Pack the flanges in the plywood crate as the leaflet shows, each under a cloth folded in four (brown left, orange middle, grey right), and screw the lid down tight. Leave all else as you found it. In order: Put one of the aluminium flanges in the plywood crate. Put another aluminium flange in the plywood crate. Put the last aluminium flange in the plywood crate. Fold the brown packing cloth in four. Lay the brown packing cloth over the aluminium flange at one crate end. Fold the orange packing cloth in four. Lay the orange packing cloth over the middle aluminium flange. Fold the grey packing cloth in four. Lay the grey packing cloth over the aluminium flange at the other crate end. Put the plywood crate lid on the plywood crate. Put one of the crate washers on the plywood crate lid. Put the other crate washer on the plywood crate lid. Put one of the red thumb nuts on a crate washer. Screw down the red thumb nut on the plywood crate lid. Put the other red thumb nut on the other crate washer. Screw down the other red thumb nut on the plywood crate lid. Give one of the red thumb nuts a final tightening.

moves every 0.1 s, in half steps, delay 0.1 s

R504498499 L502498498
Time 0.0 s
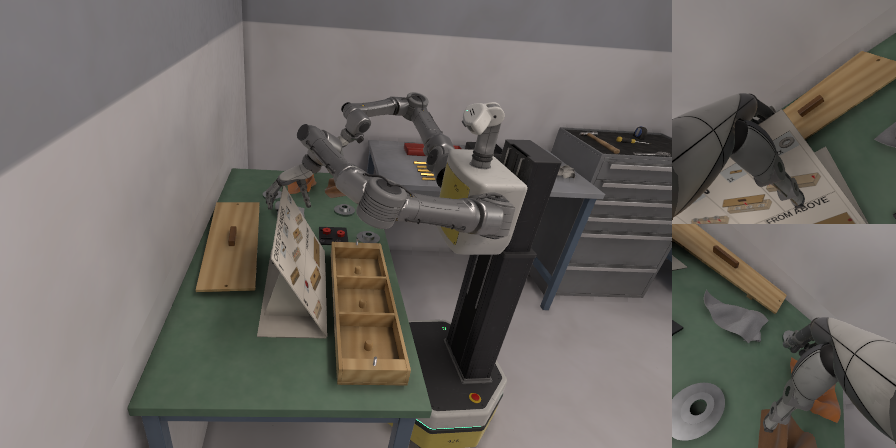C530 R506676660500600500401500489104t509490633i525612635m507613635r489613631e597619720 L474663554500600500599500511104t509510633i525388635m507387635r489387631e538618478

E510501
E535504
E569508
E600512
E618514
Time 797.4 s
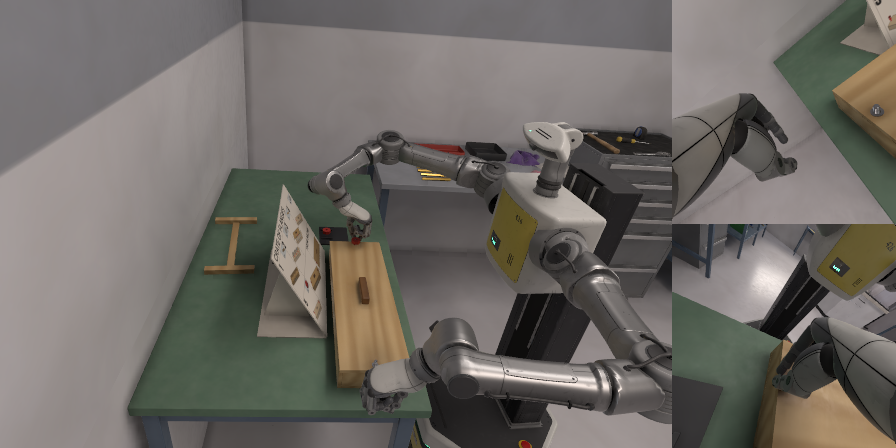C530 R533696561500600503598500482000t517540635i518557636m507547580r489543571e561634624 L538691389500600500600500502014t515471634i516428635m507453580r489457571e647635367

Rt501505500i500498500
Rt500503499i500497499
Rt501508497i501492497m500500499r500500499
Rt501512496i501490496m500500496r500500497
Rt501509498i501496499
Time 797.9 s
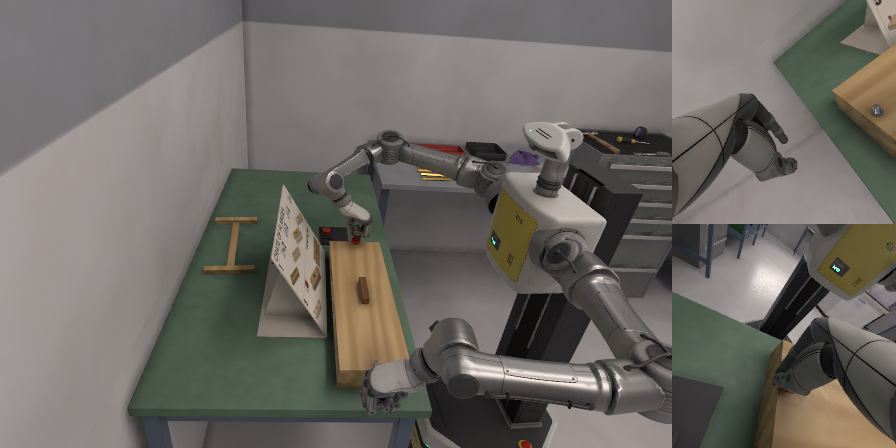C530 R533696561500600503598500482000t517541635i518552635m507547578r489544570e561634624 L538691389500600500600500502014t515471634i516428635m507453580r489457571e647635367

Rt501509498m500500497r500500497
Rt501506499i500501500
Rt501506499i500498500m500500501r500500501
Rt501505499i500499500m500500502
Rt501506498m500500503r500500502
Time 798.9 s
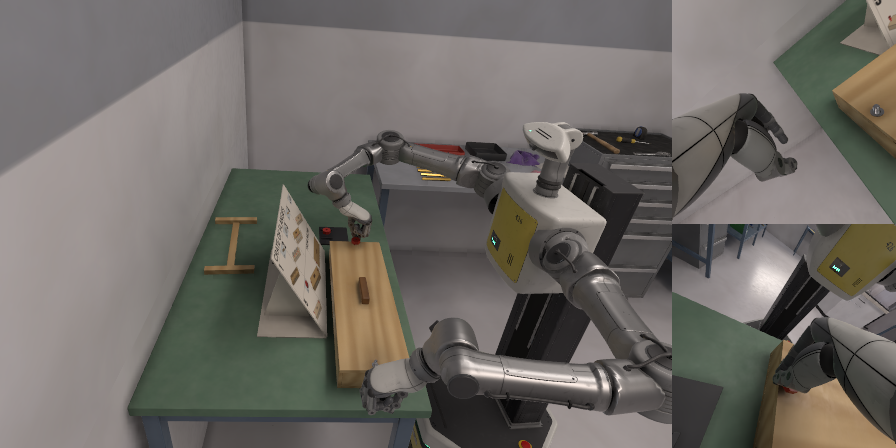C530 R533696561500600503598500482000t517543635i518555636m507547574r489544565e561634624 L538691389500600500600500502014t515471634i516428635m507453580r489457571e647635367

Rt500504499i500499500m500500503r500500503
Rt502513496i502490496m500500501r500500501
Rt501511497i501492498
Rt502516495i503486495m500500497r500501497
Rt502517494i503485494m500500497r500500497
R504496504t502515495i502487495m500500497r500501497
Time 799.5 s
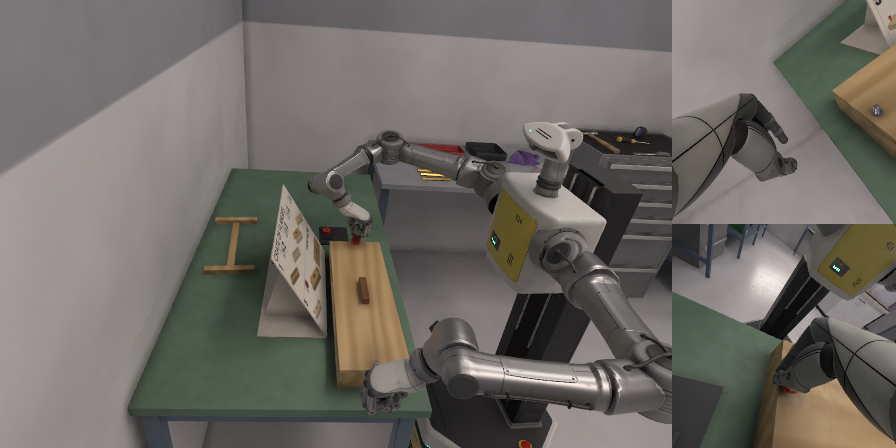C530 R533696561500600503598500482000t517544635i520555636m507547574r489545566e561634624 L538691389500600500600500502014t515471634i516428635m507453580r489457571e647635367

R504492506t501508497i498494497m500500497
R501484508t501512496i498490496
R501480508498498502500t502514495i501487495r500500499
R501478508498496502500t502516494i503484494m500501498r500500498
R501476508498494500500t501507498i501493498m500500497r500501497
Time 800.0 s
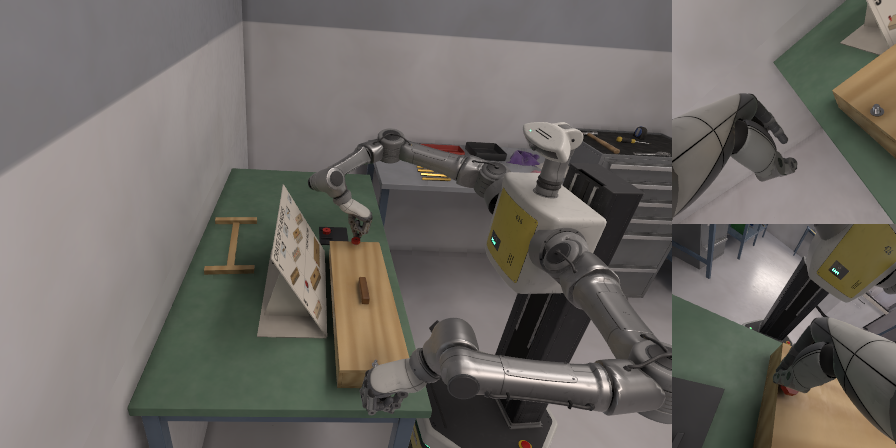C530 R533693562500600502599501483000t517545635i518556636m507547571r489546563e561632625 L538691389500600500600500502014t515471634i516428635m507453580r489457571e647635367

R502476506498492500500t501504499i500497499m500500499r500500499
R504478504498492500500t501503499m500500503r500499502
R504484504498494500500t500503498i500498499m500500505r500498505
R502488504t501502499i500500499m500499506r500499506
R502492502500498500500t500501499i499502500m500499506r500499505
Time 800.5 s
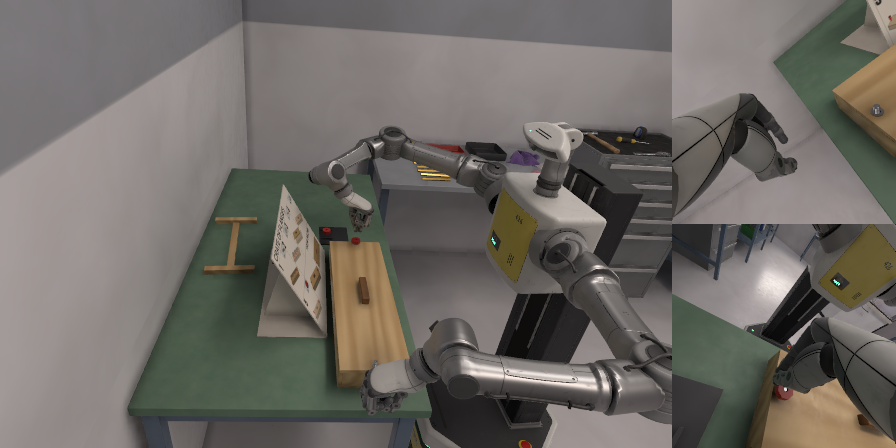C530 R534688563500600500599500489000t517542635i518554635m507548573r489544564e562630625 L538691389500600500600500502014t515471634i516428635m507453580r489457571e647635367

Rt501503499i500502501r500499504
Rm499500503
R502500502t501505498i501499499r500500502
Rt502508498i501494498m500500499r500501499
Rm500500497r500500497
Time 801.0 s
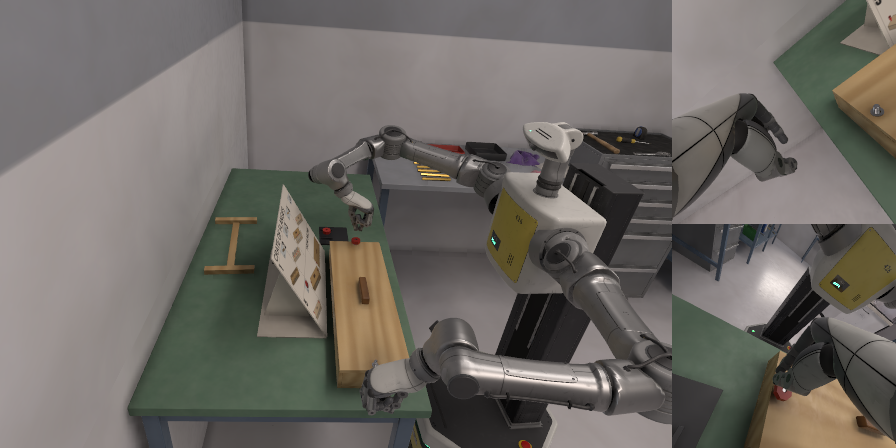C530 R534687563500600500599500490000t517543634i519556636m506547578r489543570e562629625 L538691389500600500600500502014t515471634i516428635m507453580r489457571e647635367

R502500502t501505499i500496499r500500497
R502500504m500500497r500501497
Rt501504498m500501498
hold
Rt501504498i501496498
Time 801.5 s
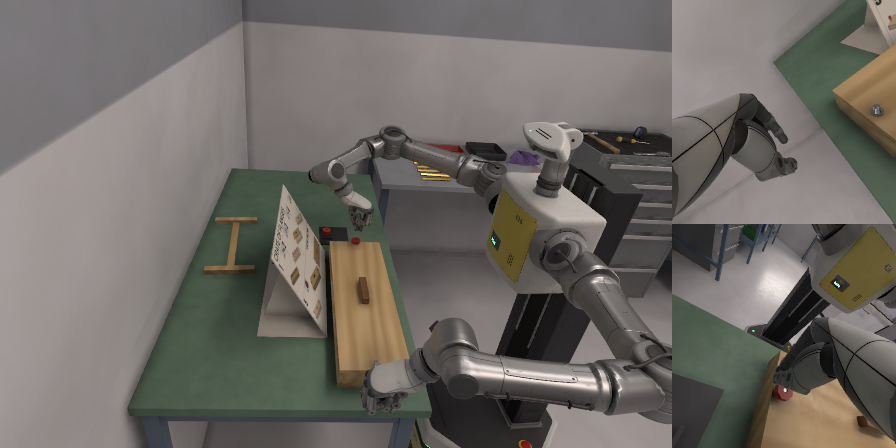C530 R533687563500600500599500489000t517544634i518556636m507547574r489545565e562629625 L538691389500600500600500502014t515471634i516428635m507453580r489457571e647635367

Rt501504499i501497499
R502498502500498500500t500501499i500500499
R500498502500492500500t499491500i499510501m500499503r500499503
R500496504500484500500t497480500i498521501m500499506r500499505
R498496506500474500500t496479500i498523500m500500506r500499505e491488479
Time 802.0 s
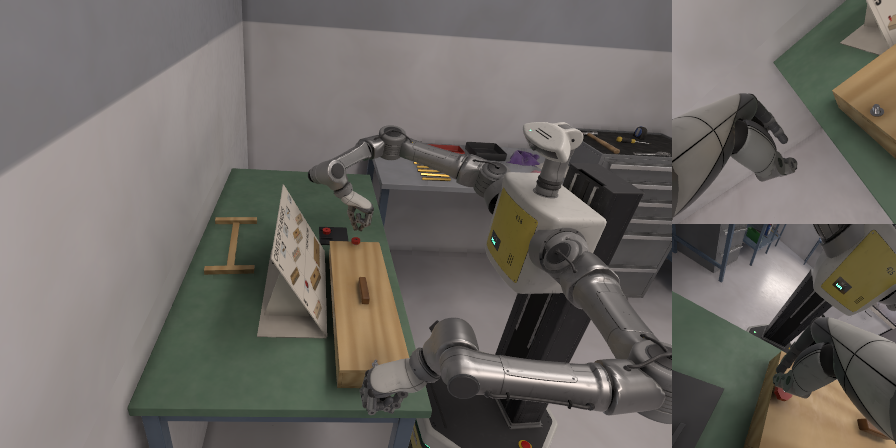C530 R533687563500600500600500496004t516535634i518565636m507547577r489544568e561629624 L538691389500600500600500502014t515471634i516428635m507453580r489457571e647635367

R496494508500470500500m500500502e492476475
R496492508500466500500t499494500m500500501e492472473
R498492508500466500500t500499500r500500501e494468474
R496494508500466500500e494466472
R496494508500466502500i500499500e496466474
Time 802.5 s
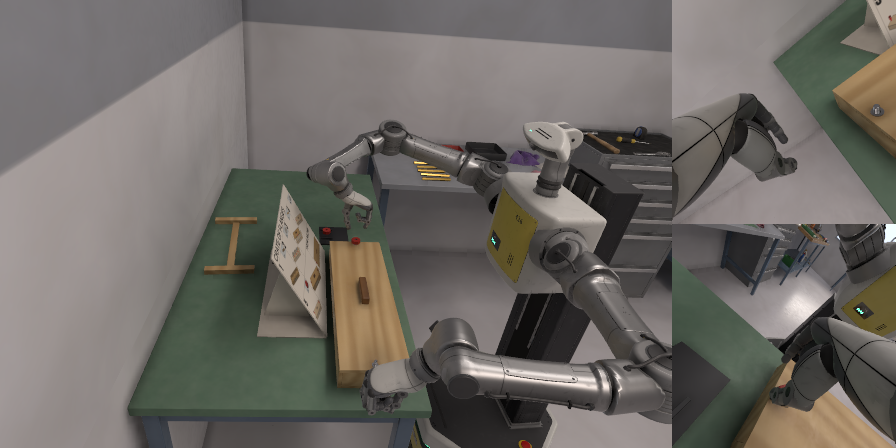C530 R532686565500600500597500526026t514522634i516581635m507547580r489544571e560621618 L538691389500600500600500502014t515471634i516428635m507453580r489457571e647635367

R496492508500466502500e498464474
R498492508500466500500e498466472
R496492508502464500500i500499500e498468472
R496494508502464500500t500501500e500468474
R496494508500466500500i500498500e502464474
